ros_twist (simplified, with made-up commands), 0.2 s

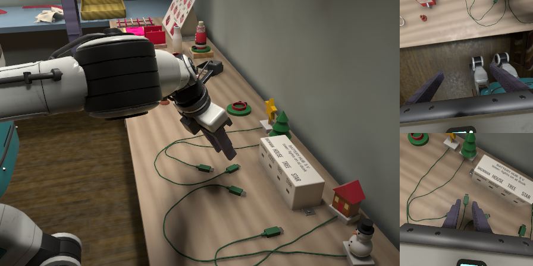R 585 4 74, 46 20 -87, 39 -92 0, 31. L 282 230 299, 0 0 -100, 0 -100 0, 128. Base. Camera 338 -700 568, 22 83 -51, 97 -26 0

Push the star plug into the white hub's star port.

right_twist: {linear: {x: 0.003, y: 0.000, z: -0.007}, angular: {x: 0.00, y: 0.00, z: 0.00}}
right_gripper: {position: 0.031}
left_twist: {linear: {x: 0.000, y: 0.000, z: 0.000}, angular: {x: 0.00, y: 0.00, z: 0.00}}
left_gripper: {position: 0.128}
cmd_vel: {linear: {x: 0.000, y: 0.000}, angular: {z: 0.00}}
